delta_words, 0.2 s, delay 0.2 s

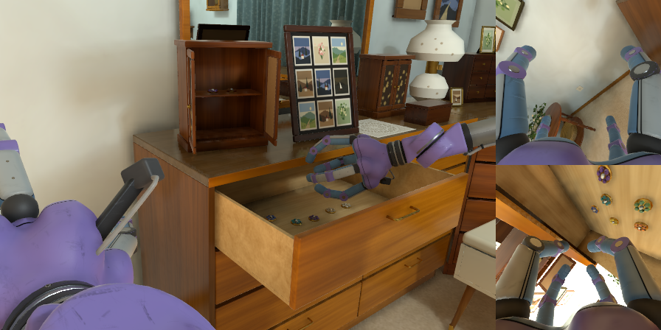R 183 340 941, -86 39 33, -38 -6 -92, 56, tips 0 -38 179, 37 0 179, 0 38 178, -38 0 178. L -221 198 319, -64 18 75, 76 8 64, 195, tips 0 110 179, 110 0 179, 0 -110 179, -110 0 179. Camera 499, 1 32 95, 100 -3 0

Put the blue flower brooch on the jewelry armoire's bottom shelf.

R left 25 down 35 away 1 tipaway 12 cw 4 tipright 13 open 1t500499500i500500500m500500500r500500500 L right 0
